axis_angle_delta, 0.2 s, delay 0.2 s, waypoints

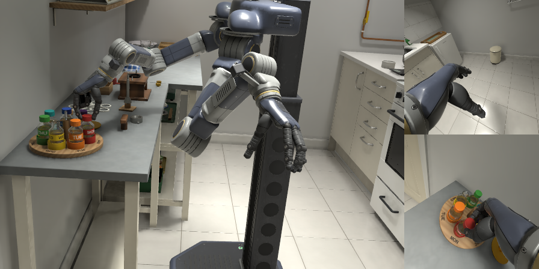R 546 157 105, -2 17 -99, 99 14 0, 14, tips 15 26 124, 15 65 125, 7 45 63, -10 42 56, -22 42 51. L 63 646 185, 24 34 -91, 64 -76 -12, 96, tips 15 12 123, 21 -106 124, 4 -106 125, -13 -107 122, -28 -104 102. Base. Camera 289 1512 546, -8 -94 -34, -100 6 7

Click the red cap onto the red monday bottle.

right position: 0.0 0.1 -1.2; rotation: -0.81 0.56 -0.14 0.4; gripper: 0.0; thumb: 0.4 3.8 -1.7; index: 0.7 -3.7 -1.9; middle: 0.0 0.0 0.0; ring: 0.0 0.0 0.0; little: 0.1 -0.1 0.1
left position: 0.0 0.0 0.0; rotation: 0.80 -0.61 0.03 0.1
base: 0.0 0.0 0.0
